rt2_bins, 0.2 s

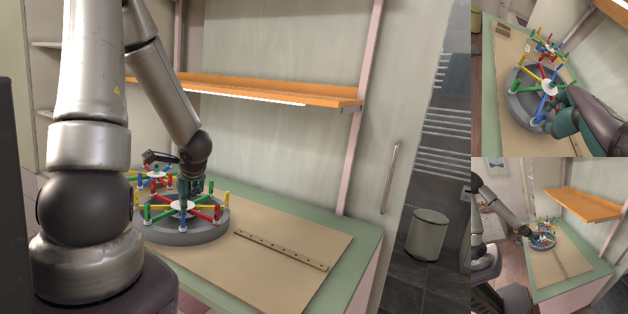R 439 132 127, 4 3 -100, 77 63 5, 10, tips 15 29 125, 15 64 126, 6 43 75, -10 40 66, -22 39 60. Base. Camera -179 -339 483, 86 45 -26, 48 -87 8

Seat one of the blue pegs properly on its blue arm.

0 128 128 119 128 128 128 246 128 130 128 129 125 128 128 128 128 128 128 128 128 128 128 128 128 128
